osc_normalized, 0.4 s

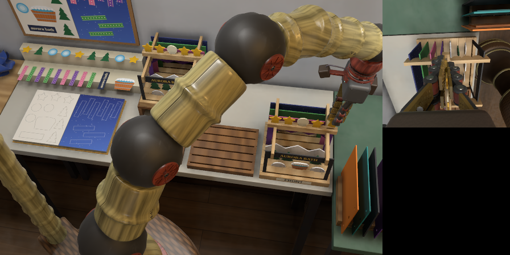R 689 -97 199, -5 8 -100, -83 -55 0, 2. Base. Camera -62 -368 1172, 39 45 -81, 70 -71 -6

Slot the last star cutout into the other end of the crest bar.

[0.011, -0.008, -0.051, 0.000, 0.000, 0.000, 1.00, 0.000, 0.000, 0.000]
